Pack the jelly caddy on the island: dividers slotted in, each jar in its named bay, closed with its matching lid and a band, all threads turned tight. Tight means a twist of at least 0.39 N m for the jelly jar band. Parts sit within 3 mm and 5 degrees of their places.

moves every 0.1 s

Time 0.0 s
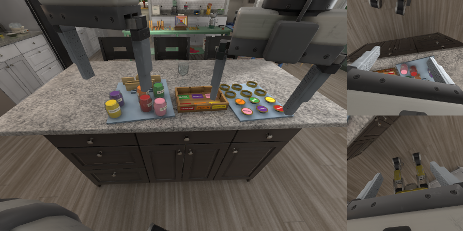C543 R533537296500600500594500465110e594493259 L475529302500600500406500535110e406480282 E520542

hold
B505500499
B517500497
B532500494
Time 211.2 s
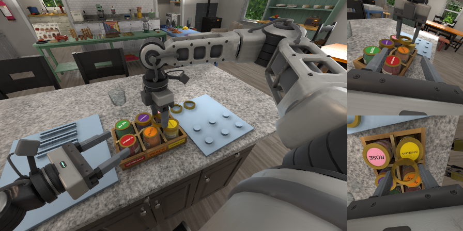C542 R488580332500600500554499416060e560522334 L464572304564514576577500436077e381551209 E465542

R480499478500482501500e479496503
R484500482500485501500e482498502
R489500487500489500500e487500502
R494500493500494500500
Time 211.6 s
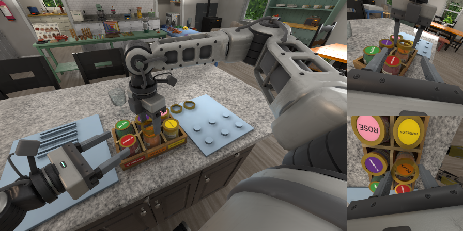C542 R481581324500600500573500431060e552521335 L464573304564514576577500436077e381552209 E465542

hold
hold
hold
R500505501
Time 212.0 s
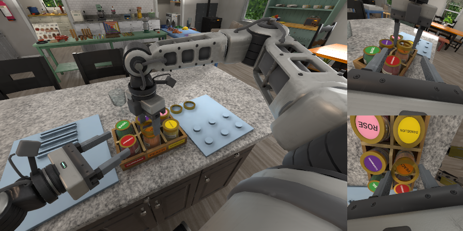C542 R480581324500600500573500432060e552522335 L464573304564514576577500436077e381552209 E465542

R500510501
R500512500
R500511500
R500509500
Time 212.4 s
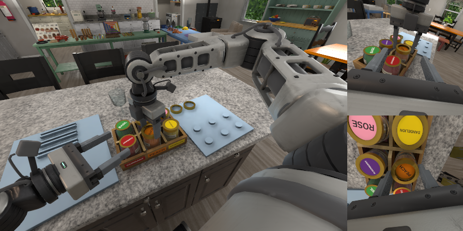C542 R480585324500600500573500432060e551524335 L464573304564514576577500436077e381552209 E465542

R500507500
R500504500
hold
hold
R500503500500508500500
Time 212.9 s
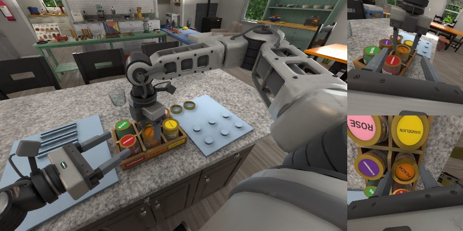C542 R480587324500600500573500432060e551524336 L464573304564514576577500436077e381552209 E465542

R500503500500518500500
R500504500500532500500
R500504500500545500500e500499500
R500504500500551500500e500498500
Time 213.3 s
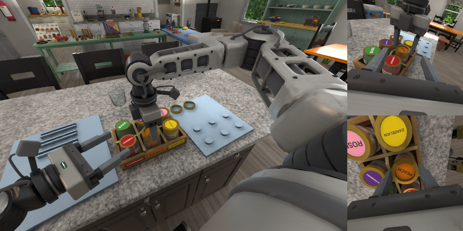C542 R480587324500600500537500407060e551524336 L464573304564514576577500436077e381552209 E465542

R500504500500553500500e500499500
R500504500500554500500e500500500
R500504500500555500500e500500500
R500504500500555500500e500499500
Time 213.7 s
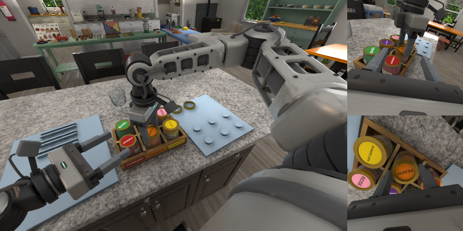C542 R480587324500600500460500408060e551523336 L464573304564514576577500436077e381552209 E465542

R500504500500554500500e500499500
R500504500500554500500e500499500
R500504500500554500500e500499500
R500504500500554500500e500500500
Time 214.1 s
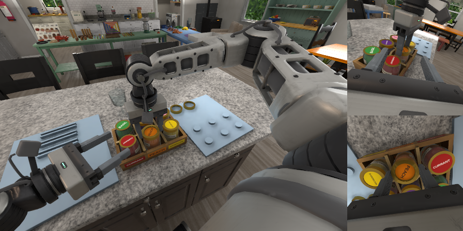C542 R480587324500600500407500465060e551522336 L464573304564514576577500436077e381552209 E465542

R500504500500555500500e500500500
R500504500500555500500e500499500
R500504500500554500500e500499500
R500504500500553500500e500499500
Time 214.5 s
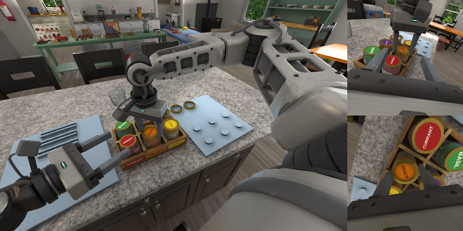C542 R480587324500600500409500542060e551521335 L464573304564514576577500436077e381552209 E465542

R500504500500550500500e500499500
R500504500500538500500e500499500
R500504500500525500500e500500500
R500504500500513500500e499500500
